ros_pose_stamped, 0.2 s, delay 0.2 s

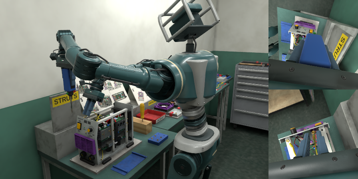R 437 303 1066, 5 52 -85, 100 -9 0, 17. L 461 372 1236, 0 -1 -100, 100 2 0, 43. Base. Camera -421 1026 1480, 59 -77 -26, -80 -60 -2
right_pose: {position: {x: 0.4372, y: 0.3025, z: 1.0660}, orientation: {x: -0.712, y: -0.648, z: -0.200, w: 0.183}}
right_gripper: {position: 0.0168}
left_pose: {position: {x: 0.4615, y: 0.3720, z: 1.2361}, orientation: {x: 0.701, y: 0.713, z: -0.004, w: 0.001}}
left_gripper: {position: 0.0428}
base: {forward: 0.0000, left: 0.0000, turn_left: 0.000}

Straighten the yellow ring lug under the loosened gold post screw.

right_pose: {position: {x: 0.4372, y: 0.3023, z: 1.0662}, orientation: {x: -0.712, y: -0.648, z: -0.201, w: 0.183}}
right_gripper: {position: 0.0000}
left_pose: {position: {x: 0.4612, y: 0.3718, z: 1.2372}, orientation: {x: 0.701, y: 0.713, z: -0.004, w: 0.001}}
left_gripper: {position: 0.0325}
base: {forward: 0.0000, left: -0.0001, turn_left: 0.000}
